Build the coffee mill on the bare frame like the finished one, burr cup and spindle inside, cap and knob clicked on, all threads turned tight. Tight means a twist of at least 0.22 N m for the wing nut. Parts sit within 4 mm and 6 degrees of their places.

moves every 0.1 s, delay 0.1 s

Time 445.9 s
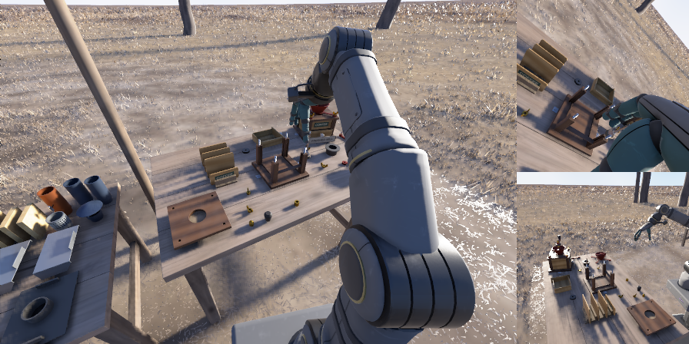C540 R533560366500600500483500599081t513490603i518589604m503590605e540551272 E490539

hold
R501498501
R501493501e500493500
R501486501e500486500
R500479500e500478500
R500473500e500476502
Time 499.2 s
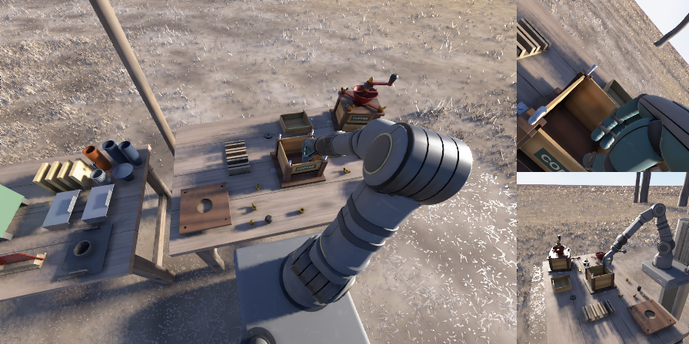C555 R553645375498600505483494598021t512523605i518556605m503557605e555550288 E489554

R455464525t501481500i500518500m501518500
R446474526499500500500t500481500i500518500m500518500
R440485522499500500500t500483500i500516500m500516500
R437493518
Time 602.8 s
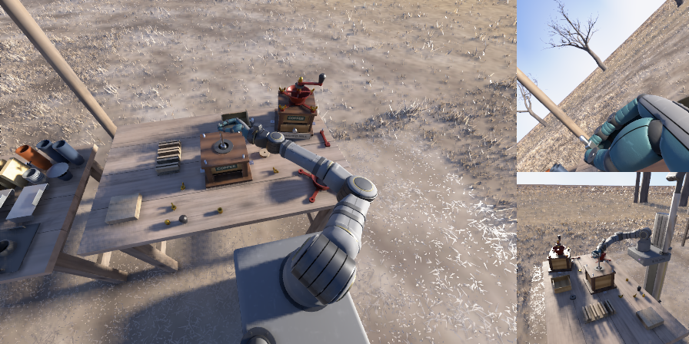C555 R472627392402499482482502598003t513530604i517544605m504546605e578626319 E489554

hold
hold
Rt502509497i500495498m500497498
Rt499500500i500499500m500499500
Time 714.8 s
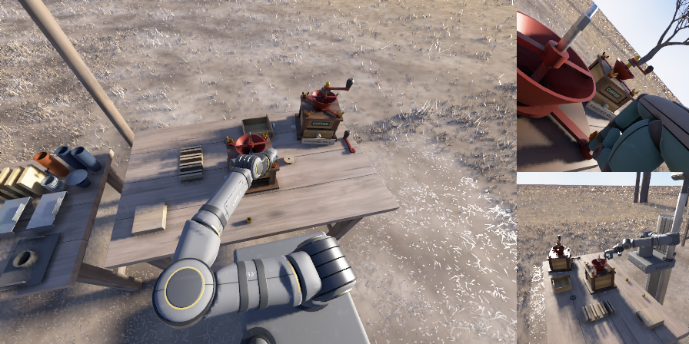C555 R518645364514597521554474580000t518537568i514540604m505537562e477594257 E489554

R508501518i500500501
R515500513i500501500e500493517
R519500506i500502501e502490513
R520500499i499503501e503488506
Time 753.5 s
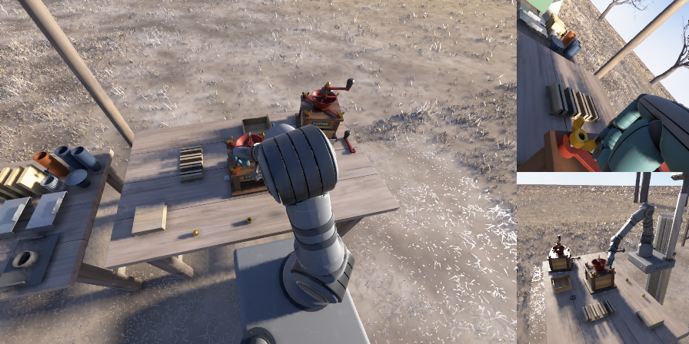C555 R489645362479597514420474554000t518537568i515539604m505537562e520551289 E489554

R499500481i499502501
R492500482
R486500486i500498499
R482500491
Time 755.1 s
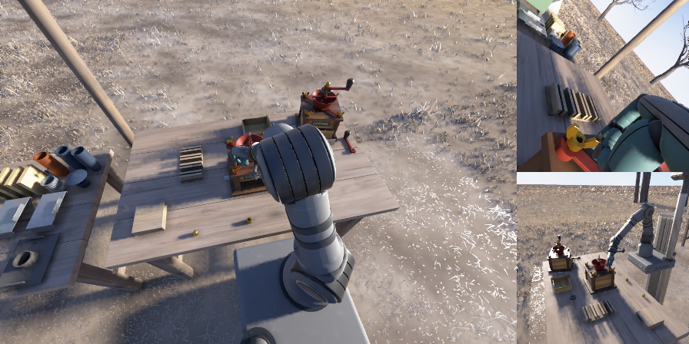C555 R487645364479597514420474554000t518537568i514545606m505537562e519552290 E489554

hold
R506500496i500498499
R511500492i500497499
R511500486i500497499
R507500482i501494498
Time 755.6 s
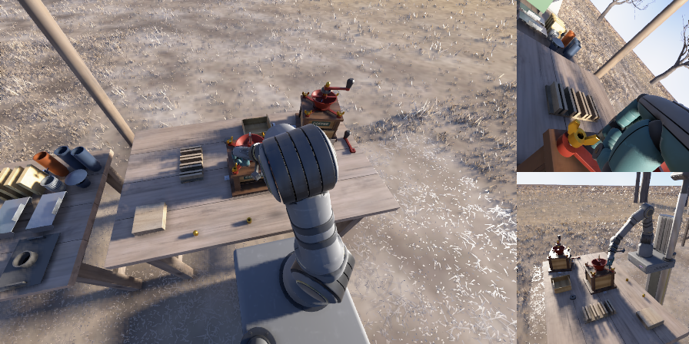C555 R489645362479597514420474554000t518537568i513547606m505537562e521551289 E489554

R499500480
R492500481i501494498
R486500485i501494498
R482500490i501495499
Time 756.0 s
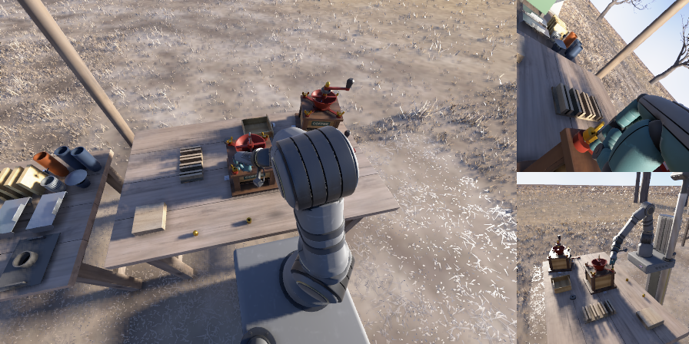C555 R489645357478597514420474554000t518537568i514542605m505537562e523549286 E489554

R481500498i500497499
R483501505i500497499
R488501513i499500500
R494501518i500502501
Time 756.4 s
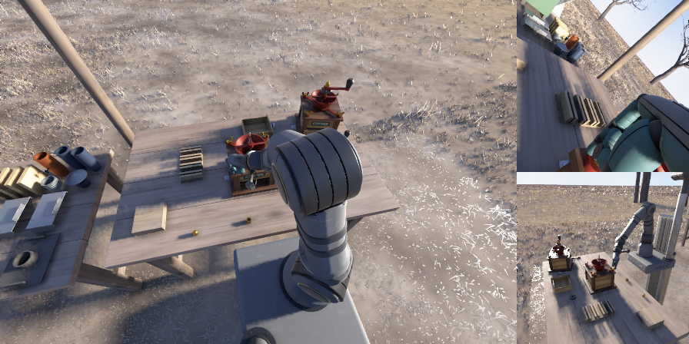C555 R483645355479597514420474554000t518537568i515534602m505537562e523549285 E489554

R502500520e485508510
R509500520i499503501
R515500516i499504501
R520501511i499504501
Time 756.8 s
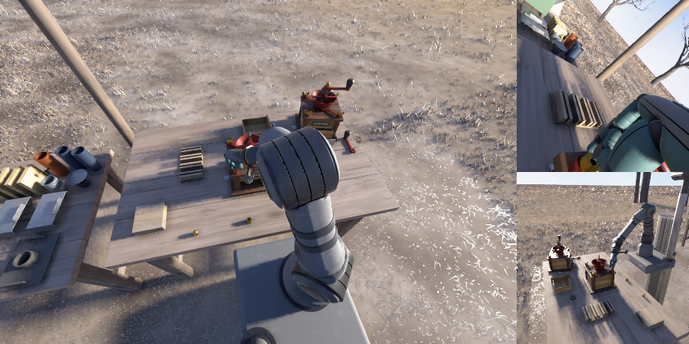C555 R483645362479597514420474554000t518537568i515538604m505537562e518552289 E489554

R521500503i499503501
R519500495i499504501
R513500488i499503501
R507500483i499500500
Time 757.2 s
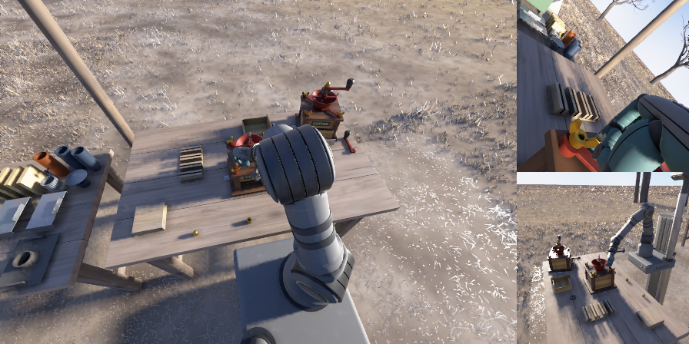C555 R489646362479597514420474554000t518537568i514546606m505537562e520551289 E489554

R500500481i500497499
R493500481
R485500484i501495499
R479500488i501495499
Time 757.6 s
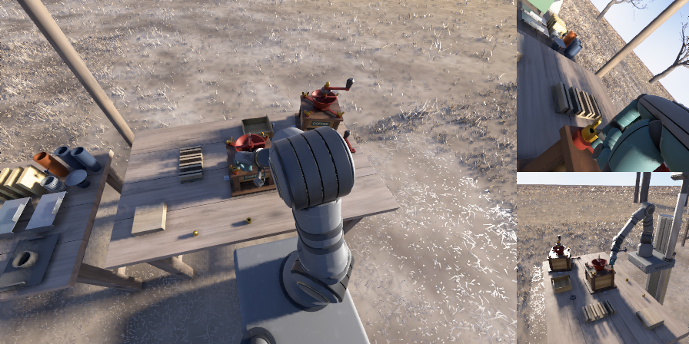C555 R490646357479597515420474555000t518537568i514545606m505537562e522550286 E489554

R479500497i500498499
R482500506i501496498
R488501513i500498499
R493501518i500499499
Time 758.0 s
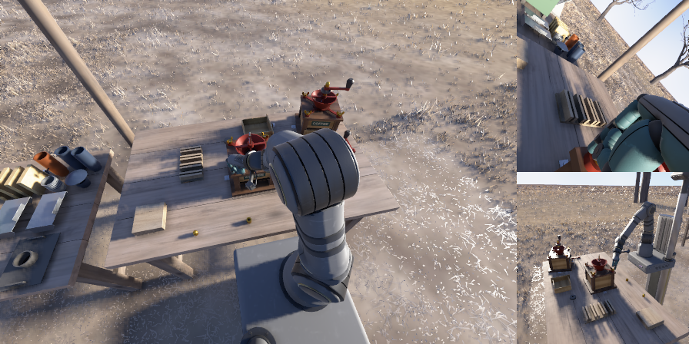C555 R483646355479597514420474554000t518537568i515537603m505537562e522549285 E489554

R501500520
R508500519i500502500
R516500516
R520500511
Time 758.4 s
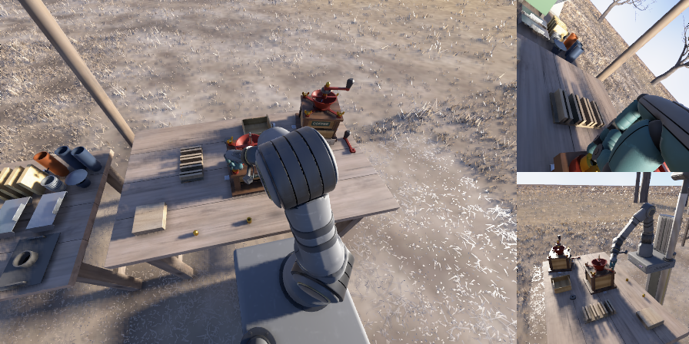C555 R483646362478597514420474554000t518536568i515536603m505537562e518552289 E489554

R522501503i499501500
R519500495
R514500488i499501500
R508500483i499502500
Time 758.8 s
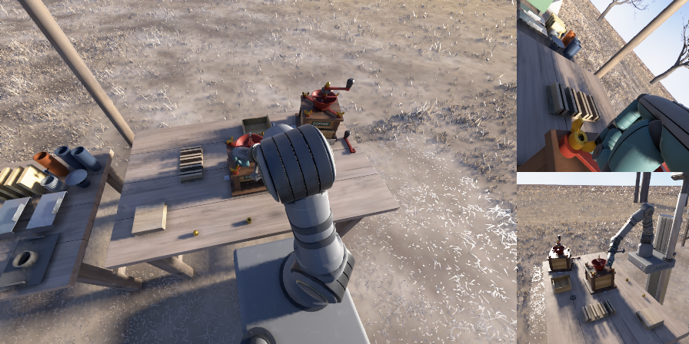C555 R488646363479597514420474554000t518537568i515538604m505537562e519552290 E489554

R500500481
R494500481i499502501
R487500485
R483500491i499504501
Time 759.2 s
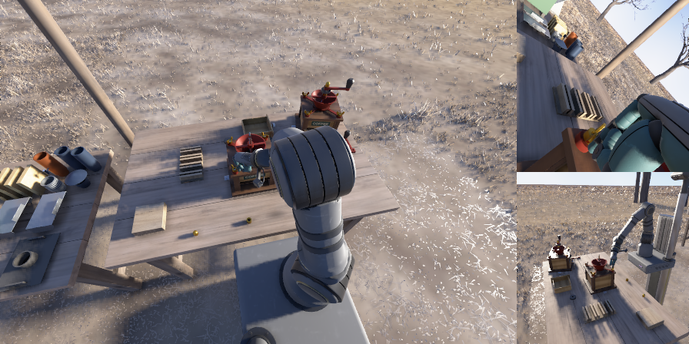C555 R489646357479597514420474554000t518537568i515538604m505537562e523549286 E489554

R482501499
R483500506i499504501
R488500513
R493500518
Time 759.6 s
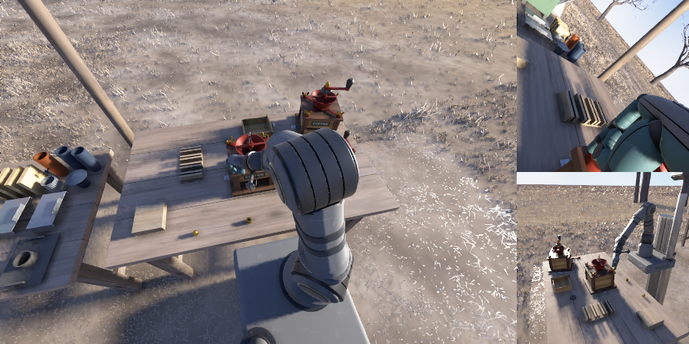C555 R483646356479597514420475554000t518537568i515538604m505537562e521550286 E489554

R501500520
R508500519
R514500515
R518500510500501501500i499506502e497503506
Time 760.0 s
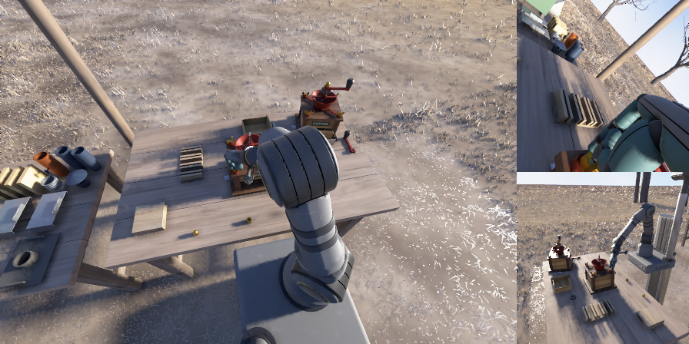C555 R483646362479597514420474554000t518537568i515539604m505537562e518552290 E489554

R520500503497501502500i499506502
R519500497495500504500i499504501
R515500493492500505500
R511500491490500506500i499500500
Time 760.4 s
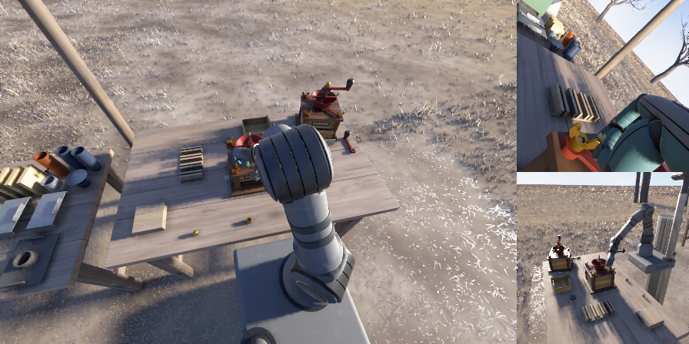C555 R488646363476596512421474555000t518537568i513547606m505537562e518552291 E489554

R506500490489500504500i500498499
R501500489490500502500i500496499
R499500492493499501500i501494499
Ri501492498
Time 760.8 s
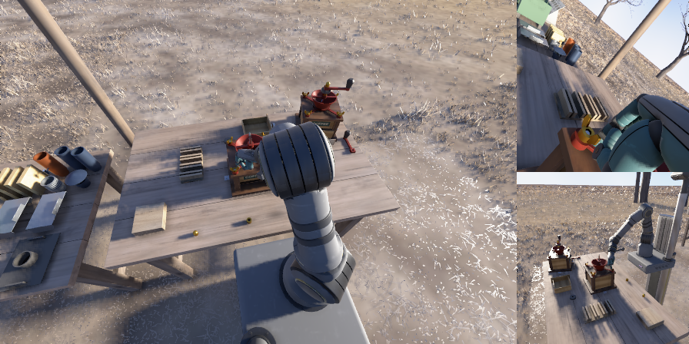C555 R490646359471596499422477559000t518537568i513549607m505537562e519552291 E489554

hold
Ri501493498
Ri501493498
Ri501492498
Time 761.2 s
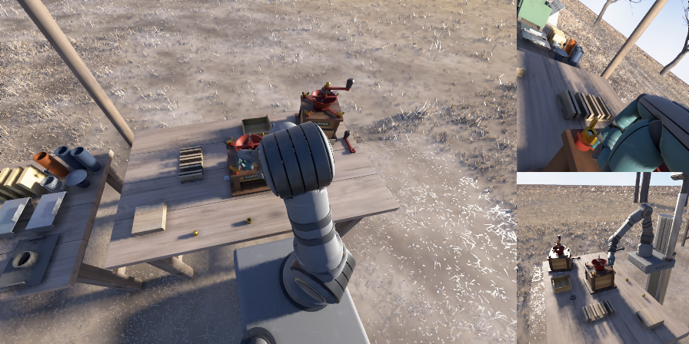C555 R490646358471596497422478559000t518537568i514545606m505537562e519553292 E489554

Ri501491497
Ri501491497
R498500494501500501500
R497500492502500503500i502490497
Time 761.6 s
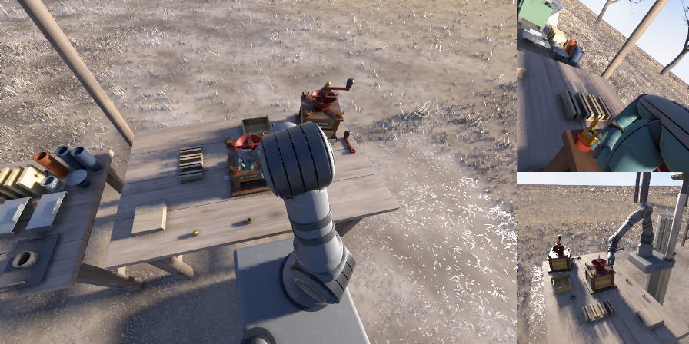C555 R490646358471596497422478559000t518537568i514544606m505537562e519553291 E489554

R497500491502500503500i502489496
Ri502489496
hold
hold
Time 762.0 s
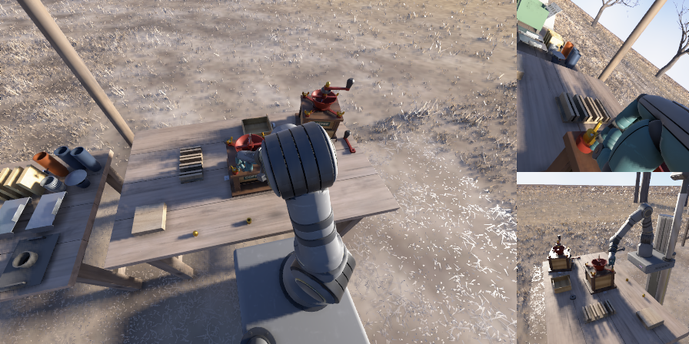C555 R490646357468595499423475559000t518537568i514543605m505537562e520552291 E489554

R498499495504499498500i502489496
R498499496507499495500
R499498497511499492500i502489496
R500495499512499491500i502489496
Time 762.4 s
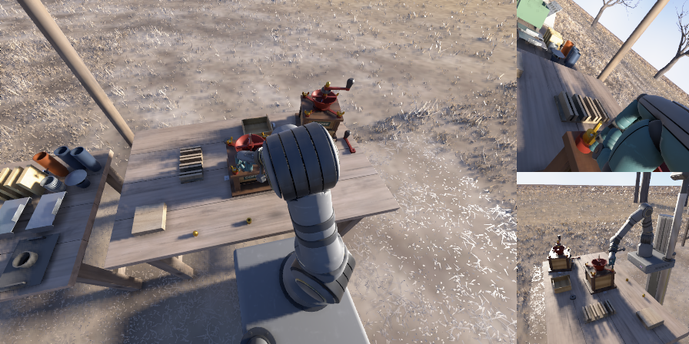C555 R490646357471596504423474558000t518537568i514540605m505537562e521551289 E489554

R500486500510499493500
R500478501i501492496
R500481502i501494497
R501490502i500499500
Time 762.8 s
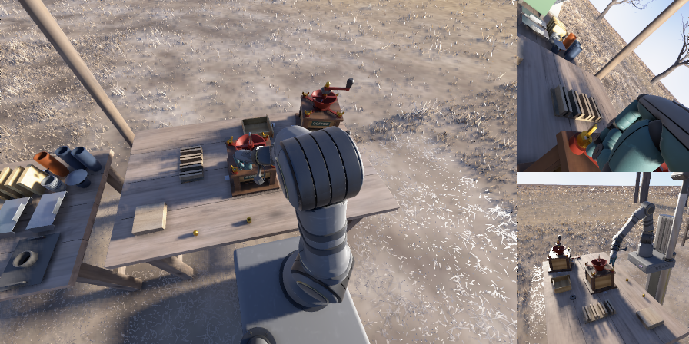C555 R490643358478597514420474555000t518537568i516533602m505537562e525549285 E489554

Ri499505502
hold
Ri499502501
Ri499505502
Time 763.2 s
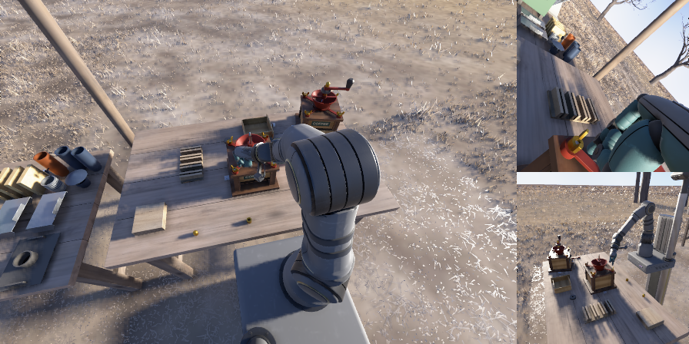C555 R490640359479597514420474554000t518536568i515536603m505537562e527548284 E489554

Rt500501506i498511503m500500503
Rt498493524i499526504m499503518
Rt496473536i501539502m498521536
Rt496457529i503543498m498541537
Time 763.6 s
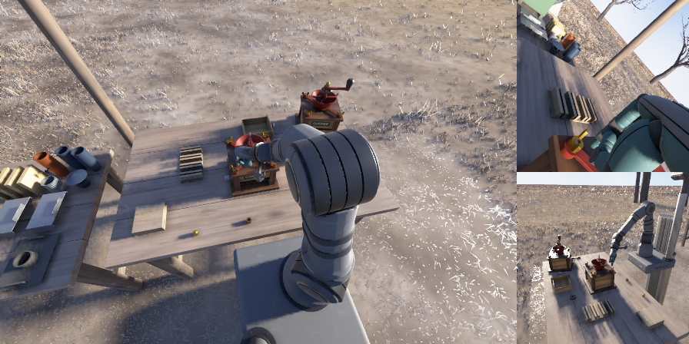C555 R490640359479597514420474554000t517535582i514551607m505537573e527548284 E489554

Rt497460514i504532496m499549524
Rt498474501
Rt499488498m500518501
hold
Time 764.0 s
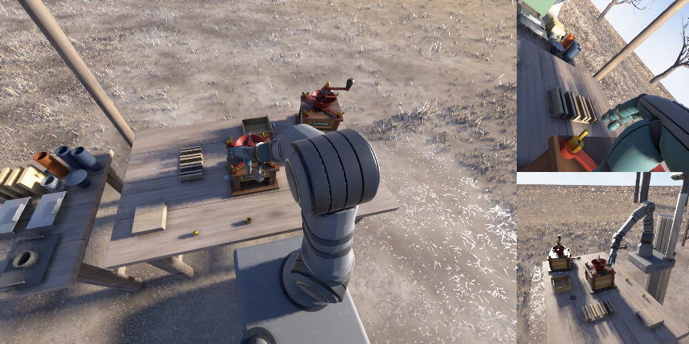C555 R490640359479597514420474554081t513493604i517588605m503586605e527548284 E489554

hold
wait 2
R502495494499496499500t500509501i500496501m500496500
R503493486499492498500t500515501i500490501m500490500
R506497472498487497500t500516501i500488501m500488500
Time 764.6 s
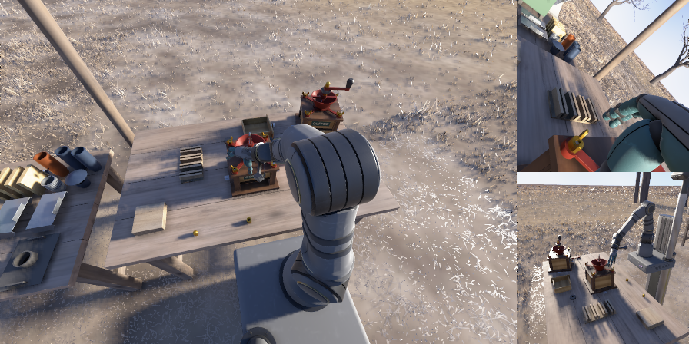C555 R490640358479597514419475554081t513491603i518588604m503588605e528548283 E489554

R509508462497483495500t500513500i500488500m500488500
R511519456497480494500t500513500i500489500m500488500
R511527455497478493500t500507500i500489500m500488500
R509533457497478493500t500507500i500490500m500489500
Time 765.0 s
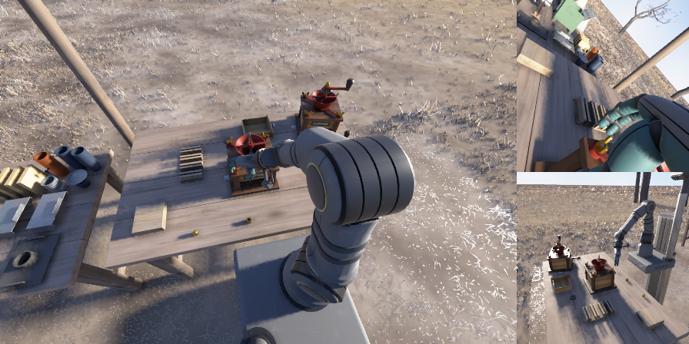C555 R493641346482598508410480538052t513509604i518573605m503574605e533546280 E489554

R508538460498478493500t501514498m500497499
R507542465498478493500t500501500i500498500m500498500
R507546469499478493500t501507499i500493499m500496499e459516525
R505549476499478492500t502520494i500482496m500489498e452524530
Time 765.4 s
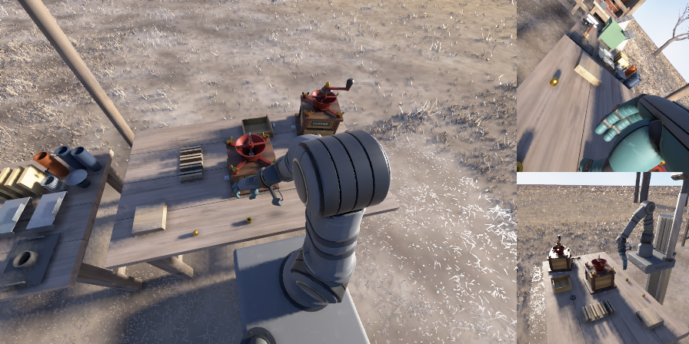C555 R496654331489599502401489513032t513520604i518564605m503565605e528548284 E489554

R503551483500479493500t500497501i500499500m500498500
R502546490500482494500i500505501m500502501
R501537495500487496500i500510502
R501522498
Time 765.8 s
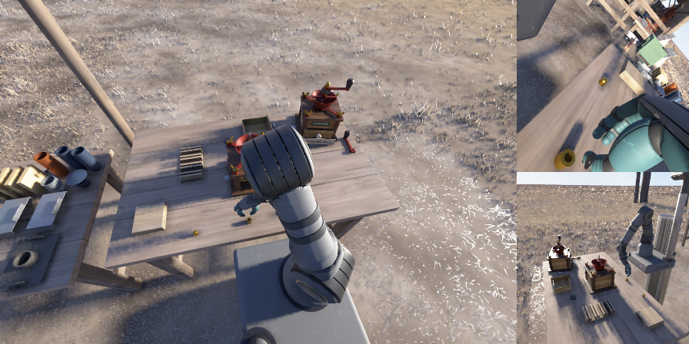C555 R497672324498600499401498487025t513522604i518558605m503561605e512557295 E489554

hold
hold
hold
hold
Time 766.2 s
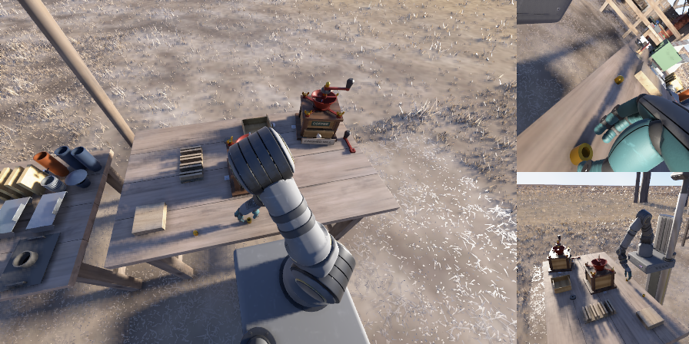C555 R497677323500600499402500481034t513516605i518563606m503563605e508561299 E489554

hold
hold
R501499501
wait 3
R501506500501499500500t500504500i500498500m500499500
R501512500t500510498i500494499m500497499
R501516500t500504500i500498500m500499500
R501515500t500499500m500498500
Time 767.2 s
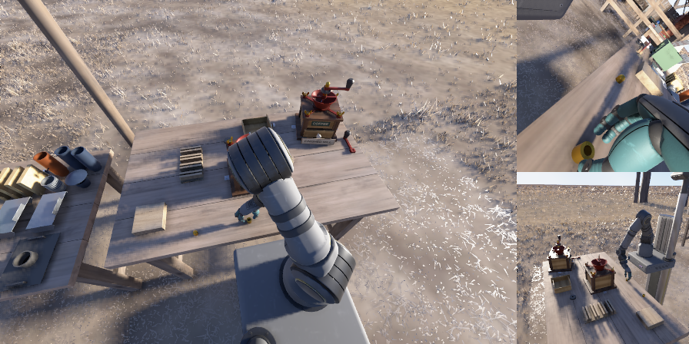C555 R498680323500600500402500480026t513522604i518559605m503561605e507564301 E489554

hold
R501504500
hold
hold
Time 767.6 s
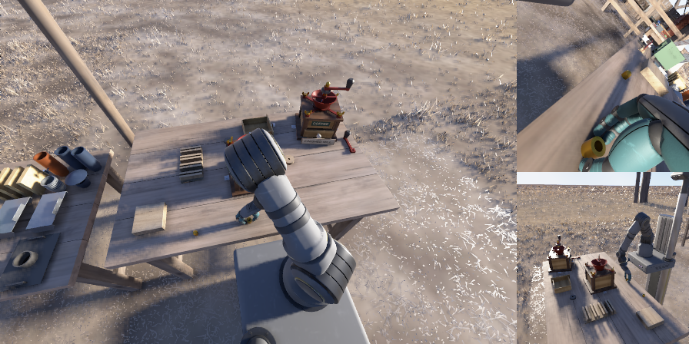C555 R498683323500600500402500480028t513519605i518560606m503560605e506566303 E489554

hold
Rt500505500i500494500m500495500
hold
Rt500505500i500494500m500495500
Rt500505500i500494500m500495500
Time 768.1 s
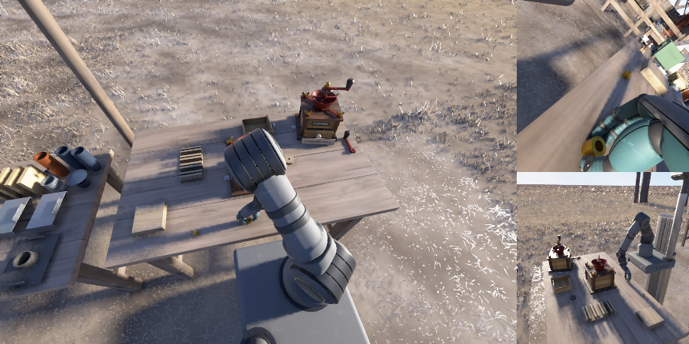C555 R498683323500600500402500480021t513523605i518555606m503556605e506566303 E489554

Rt500504500i500494500m500495500
Rm500495500
Rt500499500i500499499m500495500
Rm500495500
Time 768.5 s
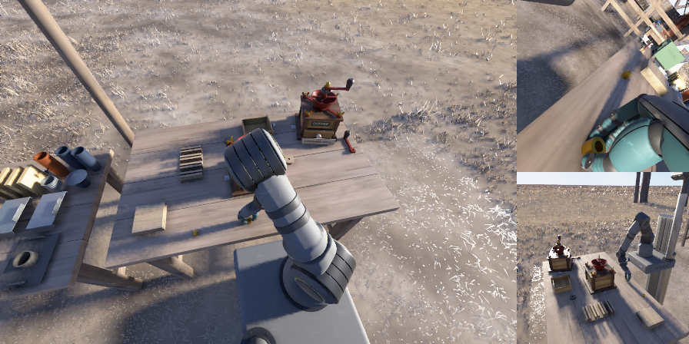C555 R498683323500600500402500480014t513524605i518552606m503550605e506566303 E489554

Rm500495500
Rt500507498i500495499m500500499
Rt501513497i499492499m500500499
hold
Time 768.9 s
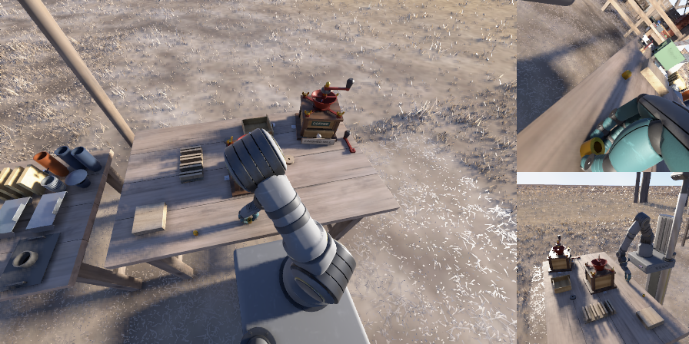C555 R498683323500600500402500480013t512524605i518551606m503548605e506566303 E489554

R501496500t501510498
R500490500i500492497m500498499
R500488500
R500491501
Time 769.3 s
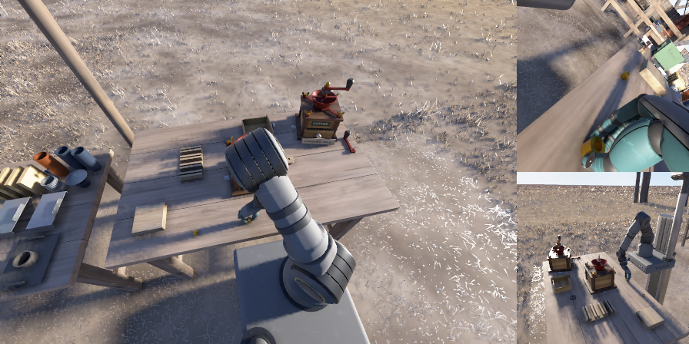C555 R498681323500600500402500480012t512525605i518551606m503549605e507564301 E489554

R501496501t501510497
Rt502510497
hold
Rt502510497i499492497
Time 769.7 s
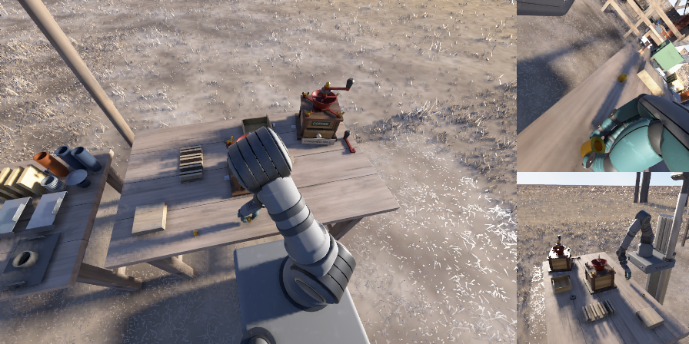C555 R498680323500600500402500480012t512525605i518551606m503548605e507563300 E489554

R501490501500503500500t502511497i499491497
R500472502499509500500e516478477
R500453506499515500500e531465463
R500441511499519500500m501498499
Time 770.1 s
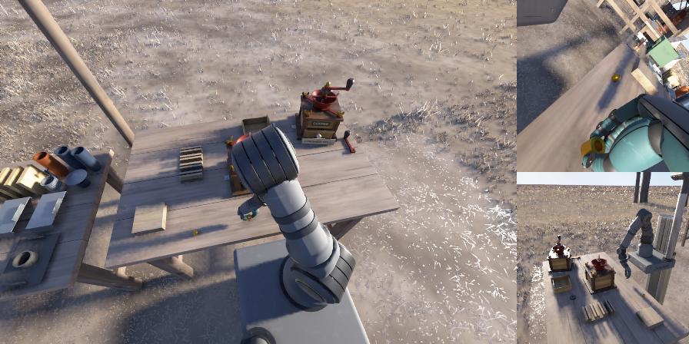C555 R498672324500600500401500489012t512525604i518551606m503548605e512556294 E489554

R501437518499521501500t502512497i499490497m501497499
R502437525499522501500
R502439532499522501500
R502442538499522501500
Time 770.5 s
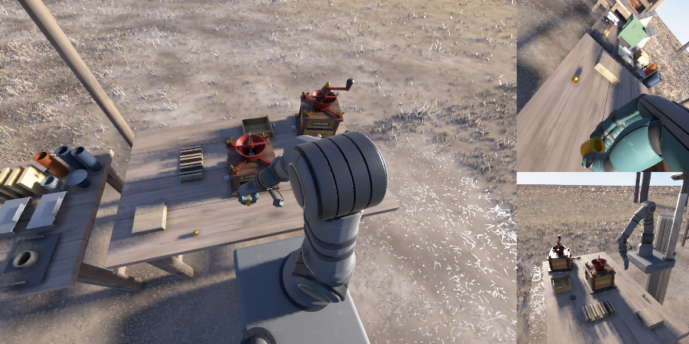C555 R498652330499600499401499512012t512525605i518551606m504548605e528547282 E489554

R502445544500522501500
R502448547500523501500
R502452550500523500500
R502455553499522501500
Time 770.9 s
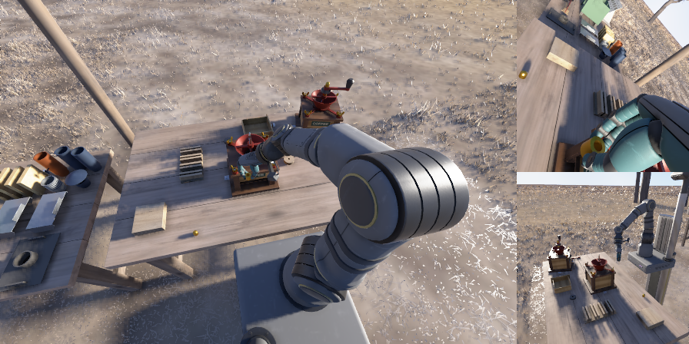C555 R499631348498600499409498541012t512525605i518551606m504548605e542545275 E489554

R502459556499522501500
R502462558500522501500
R502469559500522501500
R502478558500520501500
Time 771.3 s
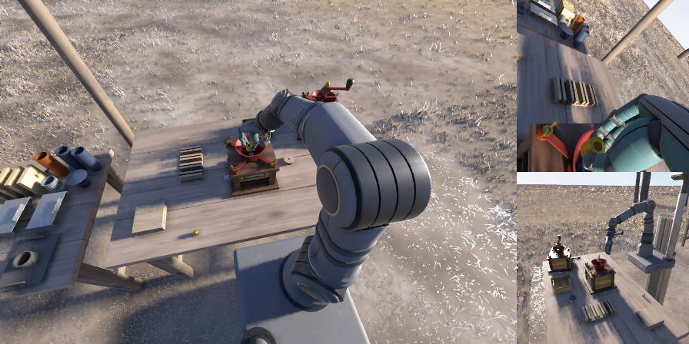C555 R499619365497600499421498561012t512525605i518551606m504548605e536546278 E489554

R501491548500517501500
R501505532501511501500e475511518
R501511516501506501500e485507510
R502509506
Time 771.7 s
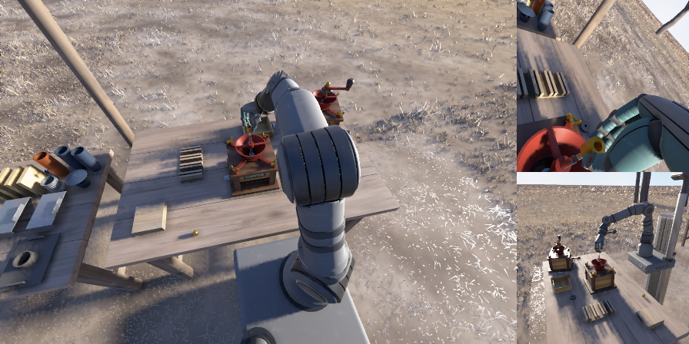C555 R500616380496600499434498575012t512525605i518551606m504548605e524549287 E489554

hold
R501501500
hold
hold
hold
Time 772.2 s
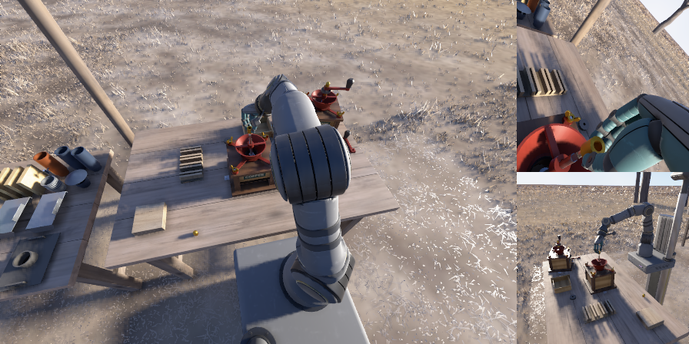C555 R500618381495600500434497576012t512525605i518551606m504548605e522550288 E489554

R501500500
R501502499501500501500
R500506499
R500510499t503512497i499489496m500498499
R500513500500500501500
R501512501
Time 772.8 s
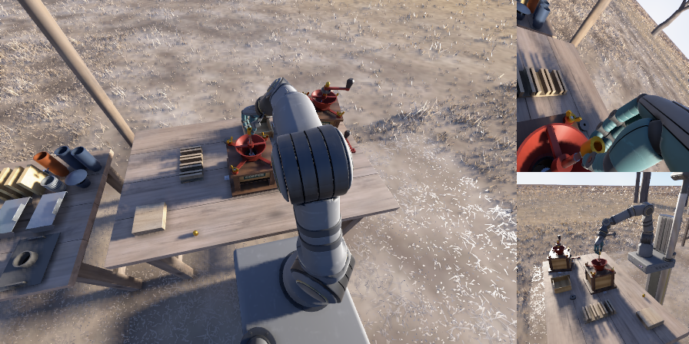C555 R500620381495600501435496575012t513525605i518551606m504548605e523550288 E489554

R501507501
hold
hold
hold
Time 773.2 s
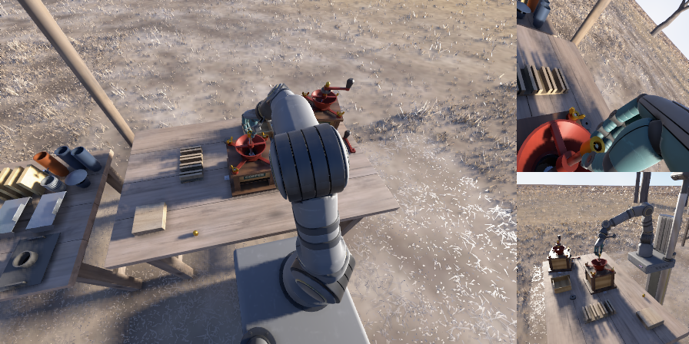C555 R500623381494600501435495576012t513525605i517551606m504548605e522551289 E489554

R501500500
R501502500
R501512501499500500500
R500522501t501512497m500499500
R501526501
R501522501499500500500
